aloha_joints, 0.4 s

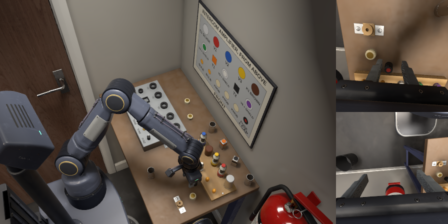R joints -19 -7 -18 107 -22 80 4, 330 -301 222, 1 0 -100, -3 100 0, 110. L joints -25 43 6 94 -26 56 48, 451 7 54, 0 0 -100, -2 100 0, 42. Torso joints 495. Camera 166 -464 1224, 23 56 -80, 92 -39 0
[-0.432, 0.752, 0.100, 1.636, -0.452, 0.984, 0.830, 0.38, -0.340, -0.126, -0.318, 1.875, -0.391, 1.402, 0.065, 1.00, 0.495]

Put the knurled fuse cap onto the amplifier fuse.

[-0.421, 0.813, 0.098, 1.519, -0.447, 1.030, 0.791, 0.38, -0.340, -0.127, -0.317, 1.875, -0.391, 1.402, 0.065, 1.00, 0.495]
